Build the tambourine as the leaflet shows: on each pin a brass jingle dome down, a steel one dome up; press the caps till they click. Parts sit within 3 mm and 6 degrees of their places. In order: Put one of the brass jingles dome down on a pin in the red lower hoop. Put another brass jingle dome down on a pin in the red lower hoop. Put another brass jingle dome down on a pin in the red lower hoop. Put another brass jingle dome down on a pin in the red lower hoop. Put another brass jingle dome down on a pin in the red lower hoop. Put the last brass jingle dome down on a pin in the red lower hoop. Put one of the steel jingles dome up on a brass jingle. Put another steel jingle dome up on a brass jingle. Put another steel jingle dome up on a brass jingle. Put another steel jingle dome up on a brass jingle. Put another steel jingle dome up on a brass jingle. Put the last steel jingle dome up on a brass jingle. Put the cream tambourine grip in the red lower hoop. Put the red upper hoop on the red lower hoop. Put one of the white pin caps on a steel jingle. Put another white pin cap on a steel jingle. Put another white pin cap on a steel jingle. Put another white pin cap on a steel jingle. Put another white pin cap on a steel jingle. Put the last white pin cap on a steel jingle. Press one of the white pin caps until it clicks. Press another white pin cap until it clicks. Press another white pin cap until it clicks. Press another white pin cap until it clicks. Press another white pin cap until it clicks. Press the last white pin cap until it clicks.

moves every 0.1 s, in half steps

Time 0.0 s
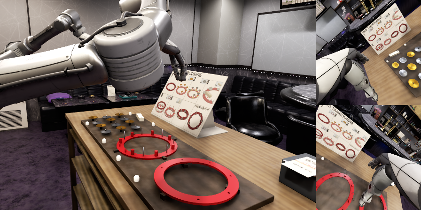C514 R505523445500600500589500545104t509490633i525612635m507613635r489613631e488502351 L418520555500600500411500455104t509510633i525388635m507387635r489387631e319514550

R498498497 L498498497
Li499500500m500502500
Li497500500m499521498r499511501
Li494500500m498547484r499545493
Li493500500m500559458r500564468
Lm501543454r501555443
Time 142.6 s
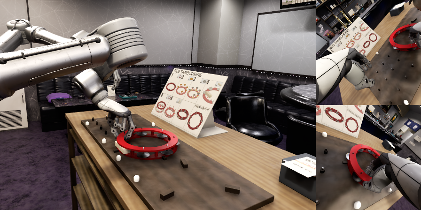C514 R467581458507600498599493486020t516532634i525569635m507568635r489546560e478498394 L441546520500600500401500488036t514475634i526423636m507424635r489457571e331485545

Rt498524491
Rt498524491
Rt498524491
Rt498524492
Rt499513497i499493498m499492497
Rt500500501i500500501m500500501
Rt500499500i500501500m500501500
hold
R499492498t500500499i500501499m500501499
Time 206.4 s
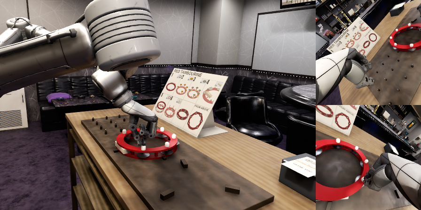C514 R490574428500600500599500512000t517540633i520552635m506547574r489545565e485495345 L442546520500600500401500488027t515471634i525428635m506428635r489456571e331484544

R498500497
R498508497
R499514498
R499518498
R499524498
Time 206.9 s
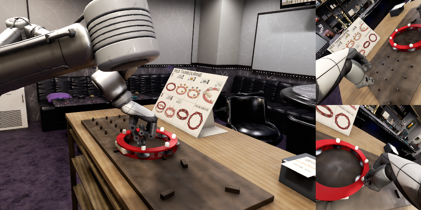C514 R490575428501600501599499512000t517539633i520551634m506547574r489545565e485495345 L441545520500600500401500488027t515471634i525428635m506428635r489456571e331484544

R498528497
R498530497
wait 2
Rt501504499
Ri500507501
R495526496i500507501
R498516497t501504499i500507501
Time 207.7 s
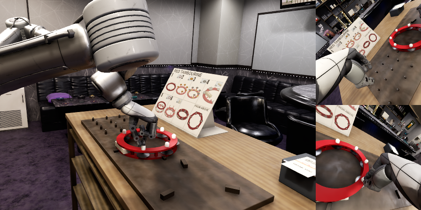C514 R490575428501600502599499511000t517538633i520550634m506547574r489545565e486496345 L441546520500600500401500488027t515471634i525428635m506428635r489456571e332484544

R506506501i500507501
R526498509497500502500i500507501e499496508
R547492518t501504499i500508502
R565492525498500501500t501506498i500502499
R577498528498500501500t503513497i500500499
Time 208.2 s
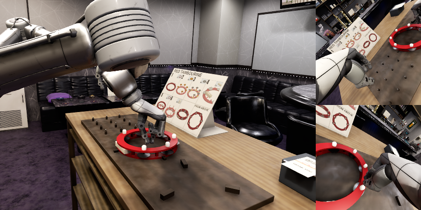C514 R498574432499600499599501512000t517539633i520553635m506547574r489545565e485495347 L441546520500600500401500488027t515471634i525428635m506428635r489456571e331484544

R566506524t502509498i500496497m500500499
R546510516t502509499i500493498r500500499
R522516506t499493502i498504501m500500507r500499506
R507520500t499498501i498505502m500500507
R503524498t500502500
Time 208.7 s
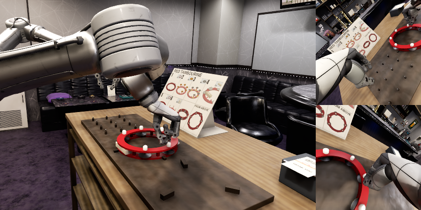C514 R508576436499600499599502512000t516537634i520550633m506547579r489543570e487499350 L441545520500600500401500488027t515471634i525428635m506428635r489456571e331484544

R503526498t501504500
R505528496
R504528495t501506499
R504534495
R505538494
